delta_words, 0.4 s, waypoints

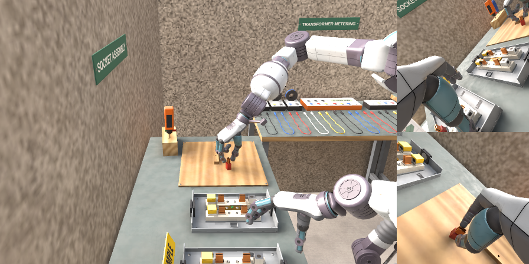R 119 683 1239, 0 100 1, -96 0 -28, 7, tips 21 38 153, 23 78 155, 9 54 93. L 203 621 708, -31 95 6, 80 30 -52, 119, tips 22 14 152, 30 -130 154, 6 -130 154. Base. Camera 1592, -1 41 91, 100 1 0

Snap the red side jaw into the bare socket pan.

R right 2 near 4 tipaway 0 open 1t500501500i499501500m500500500 L right 0i500500500m500500500 B501499500
